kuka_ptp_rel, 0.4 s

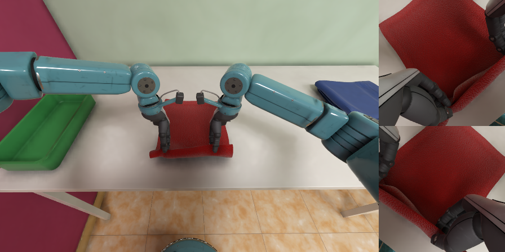R joints 77 26 -69 96 79 -101 69, 432 -83 872, -70 9 -71, 71 0 -71, 4, tips 16 39 124, 21 57 124, 4 58 125. L joints 107 26 -110 95 104 -72 69, 432 79 872, -71 -9 -70, -71 0 71, 1, tips 16 -40 124, 21 -56 125, 5 -56 124. Torso joints 242. Base. Head 0 50. Camera 172 0 1292, 64 0 -77, 0 -100 0

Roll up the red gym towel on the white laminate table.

R: PTP_REL {A1 -0.50, A2 -0.01, A3 -0.30, A4 -0.22, A5 -0.53, A6 0.54, A7 -0.27}
R: GRIP(0.0)
R: SET_middle({middle_x -0.2, middle_y -1.0, middle_z -0.5})
L: PTP_REL {A1 -0.53, A2 -0.11, A3 -0.19, A4 -0.19, A5 -0.45, A6 0.39, A7 -0.01}
L: GRIP(0.0)
